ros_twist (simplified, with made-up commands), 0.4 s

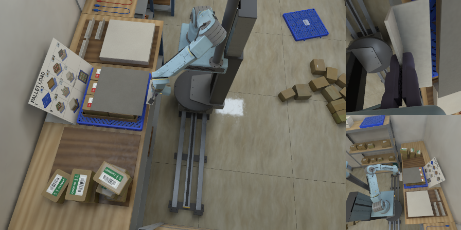R 284 465 136, 22 0 -98, 98 -1 22, 2. Base. Camera 113 1110 1391, 4 -39 -92, -99 -11 0

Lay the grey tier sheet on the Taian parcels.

twist: {linear: {x: 0.063, y: 0.024, z: 0.005}, angular: {x: 0.00, y: -0.05, z: 0.00}}
gripper: {position: 0.000}
cmd_vel: {linear: {x: 0.000, y: 0.000}, angular: {z: 0.000}}
